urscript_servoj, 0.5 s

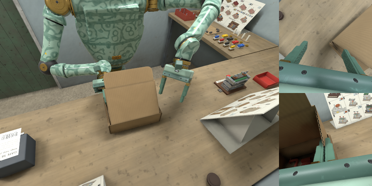R joints 32 30 -70 118 -21 -93 113, 494 -112 110, 99 -6 -12, -6 -100 -6, 2. L joints 117 40 -122 101 98 -43 19, 583 151 172, 43 -33 -84, -79 -58 -17, 87. Torso joints 322. Base. Camera 916 -123 624, -62 24 -74, 30 95 6
servoj([0.5507, 0.5191, -1.2216, 2.0613, -0.3588, -1.6299, 1.9706]) # right
rq_move(250) # right
servoj([2.0339, 0.6961, -2.1372, 1.7562, 1.7060, -0.7583, 0.3248]) # left
rq_move(53) # left
set_torso([0.322])
set_base([0.000, 0.000, 0.0000])

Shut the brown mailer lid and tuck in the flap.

servoj([0.5477, 0.5208, -1.2153, 2.0650, -0.3415, -1.6234, 1.9624]) # right
rq_move(254) # right
servoj([2.0367, 0.2277, -1.9836, 1.2319, 2.6072, -1.6132, -0.1027]) # left
rq_move(13) # left
set_base([0.000, 0.000, -0.0004])
